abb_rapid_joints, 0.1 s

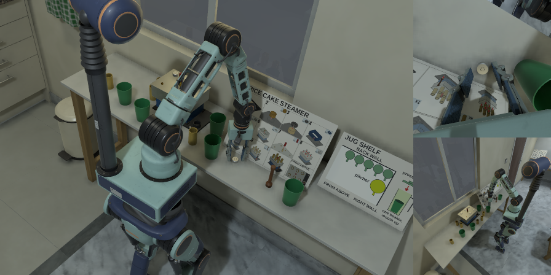R joints 7 43 -7 120 15 18 -64, 424 -93 30, 0 0 -100, -61 79 0, 47. Torso joints 400. Base. Camera -721 -611 1308, 63 37 -69, 56 -83 6
MoveAbsJ [7.4,43.2,-6.6,120.1,14.8,17.6,-63.8], vmax, fine, tool0;
g_MoveTo 47.4;
Set_torso [400.3];
Set_base [0.0,0.0,0.0];

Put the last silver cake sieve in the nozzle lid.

MoveAbsJ [7.8,44.2,-6.0,119.9,14.9,16.4,-64.0], vmax, fine, tool0;
Set_base [0.0,-0.1,0.0];
